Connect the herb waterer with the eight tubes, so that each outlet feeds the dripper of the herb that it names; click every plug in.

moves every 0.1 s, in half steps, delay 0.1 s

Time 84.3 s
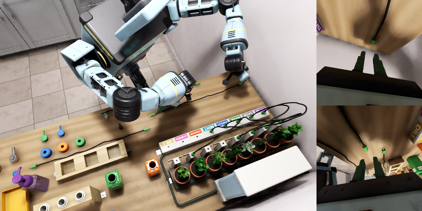C562 R506731362442579478529496405023e481658331 L624731409559578521463503593023e593659469

R500550500505490515500 L502552501513508490500
R500516500
R499500502500500500500 L497498501
hold
hold
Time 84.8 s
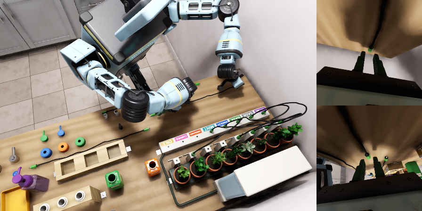C562 R506737363437575477534500406023e484664332 L623738410563574523467499594023e593663466

R482508496500498500500 L513512506e505516510
R465518492498496499500 L522522514501500503500e510532518
R471524494 L516528512e508528514
R486526496 L509528505
R494520499 L504520500
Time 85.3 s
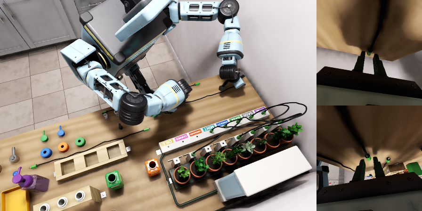C562 R501742361438575476536499407023e482665329 L627743412562575523467498594023e594668468

R500514500 L501512498
L500508500
hold
hold
R500502500500500500477 L500504500500502500477
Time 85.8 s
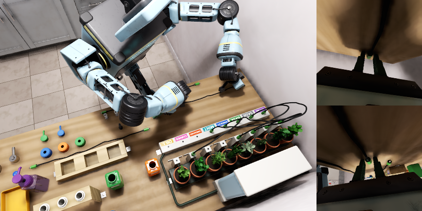C562 R501744361438575476536499407023e482667330 L627744411563574523467499594023e594669468

hold
L499504502
hold
hold
hold
hold
